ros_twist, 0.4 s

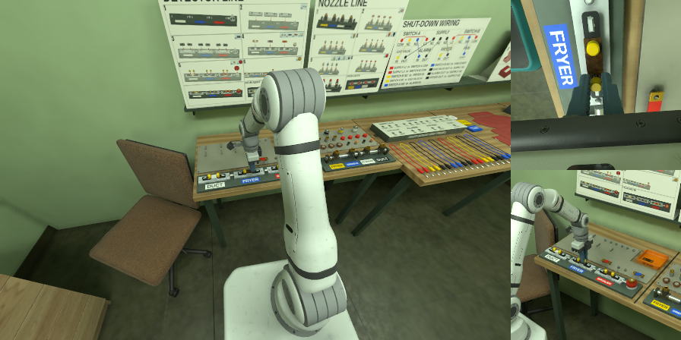R 580 64 42, 1 -4 -100, 100 5 0, 13. Camera 3 138 627, 69 -11 -72, -15 -99 0

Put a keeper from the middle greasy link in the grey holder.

twist: {linear: {x: -0.001, y: 0.001, z: 0.003}, angular: {x: 0.04, y: 0.00, z: 0.00}}
gripper: {position: 0.000}
